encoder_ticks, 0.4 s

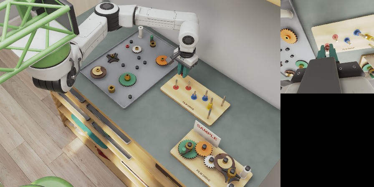R joints -29 81 90 86 -81 -90 -57, 824 -148 915, -1 0 -100, 0 -100 0, 16. Torso joints 407. Base. Camera 87 -632 1916, 42 43 -80, 70 -71 -2
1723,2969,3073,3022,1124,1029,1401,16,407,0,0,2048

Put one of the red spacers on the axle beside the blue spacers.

1785,2959,3074,2974,1133,1041,1385,0,407,0,0,2048
